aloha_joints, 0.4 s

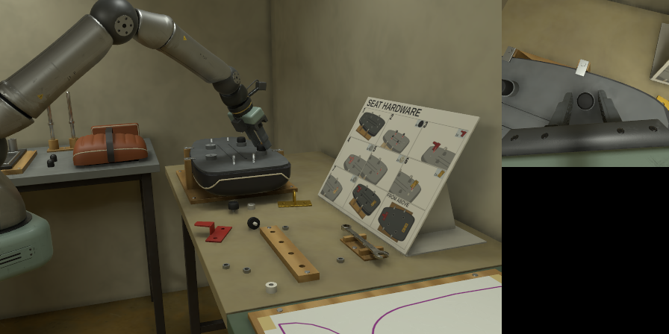R joints 22 46 22 78 -31 30 21, 764 -110 133, 51 -8 -86, -15 -99 0, 40. Torso joints 508. Base. Camera -273 -1050 418, 70 67 -25, 68 -73 -4
[0.387, 0.804, 0.389, 1.359, -0.547, 0.520, 0.373, 0.36, 0.508, 0.000, 0.000, 0.000]

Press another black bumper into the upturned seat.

[0.563, 0.653, 0.498, 1.576, -0.490, 0.479, 0.219, 0.41, 0.508, 0.000, 0.000, 0.000]
